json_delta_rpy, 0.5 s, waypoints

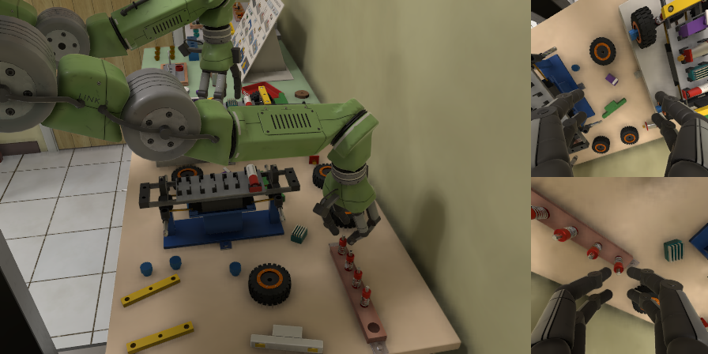R 657 -50 74, 14 11 -98, -59 80 0, 21, tips 19 -18 147, 18 18 147, -18 19 147, -18 -19 147. L 442 270 211, 0 0 -100, 43 90 0, 100, tips 18 58 147, 18 -58 147, -18 -58 147, -18 58 147. Base. Camera 384 -670 670, 14 80 -58, 99 -17 0

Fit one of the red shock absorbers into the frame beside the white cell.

{"right": {"position": {"x": 2.0, "y": -0.3, "z": -16.0}, "rotation": {"roll": -0.4, "pitch": 0.2, "yaw": 0.0}, "grip": 0.08, "thumb": {"thumb_x": 0.0, "thumb_y": 6.2, "thumb_z": 0.0}, "index": {"index_x": 0.0, "index_y": -6.0, "index_z": 0.1}, "middle": {"middle_x": 0.0, "middle_y": -6.1, "middle_z": 0.0}, "ring": {"ring_x": 0.0, "ring_y": 6.6, "ring_z": 0.0}}, "left": {"position": {"x": -0.4, "y": -0.7, "z": 0.3}, "thumb": {"thumb_x": 0.0, "thumb_y": 0.1, "thumb_z": 0.0}, "index": {"index_x": 0.0, "index_y": -0.2, "index_z": 0.3}, "middle": {"middle_x": 0.0, "middle_y": -0.2, "middle_z": 0.3}, "ring": {"ring_x": 0.0, "ring_y": 0.2, "ring_z": 0.3}}, "base": {"forward": 0.3, "left": 0.0, "turn_left": 0.0}}
